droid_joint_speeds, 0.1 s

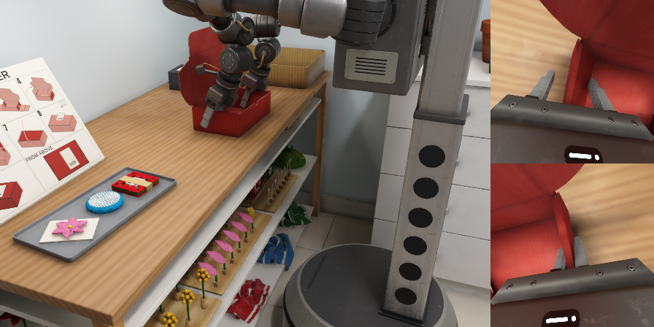R joints 97 12 -123 113 -62 -29 8, 512 -121 782, 40 0 -91, 2 -100 0, 9. L joints 99 11 -122 116 -65 -30 14, 511 116 804, 44 0 -90, 2 -100 0, 65. Torso joints 660. Base. Camera -151 1227 1283, 40 -81 -44, -90 -44 -1

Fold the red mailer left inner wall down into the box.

[0.00, 0.00, 0.00, 0.00, 0.00, 0.00, 0.00, 0.93, -0.08, 0.03, -0.03, -0.04, 0.05, -0.08, -0.07, 0.78, 0.000, 0.000, 0.000, 0.00]
